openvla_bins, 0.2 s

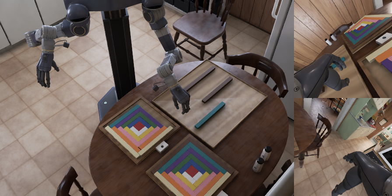R -499 -109 1657, 5 64 76, -28 74 -61, 96, tips 15 -12 123, 21 106 124, 4 106 125, -13 107 122, -28 104 102. L 186 62 1723, 13 71 69, -67 -45 59, 32, tips 15 -23 124, 24 -70 125, 7 -71 126, -10 -40 66, -22 -39 59. Base. Camera 1434, -5 -64 -76

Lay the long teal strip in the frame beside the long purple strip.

128 128 128 128 128 128 255 128 128 128 128 128 128 128 128 128 128 128 128 128 128 128 166 127 126 134 125 130 85 128 128 128 128 128 128 128 128 128 128 128 128 128 128 128 128 128 128
